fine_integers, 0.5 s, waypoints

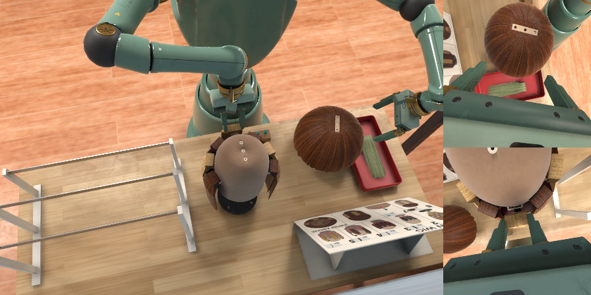R 442 -93 315, 33 -1 -94, 0 -100 1, 37. L 479 365 236, -18 -46 -87, -93 38 0, 110. Base. Camera 920 -231 1205, -42 9 -90, 20 98 0
44234,-9310,31501,30908,15,5295,3708,47939,36455,23588,14948,-22281,4041,11000,0,0,0

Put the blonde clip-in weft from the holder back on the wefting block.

45381,-9268,31299,30906,15,5295,35,47938,36464,23585,14948,-22282,4041,11000,16,19,0
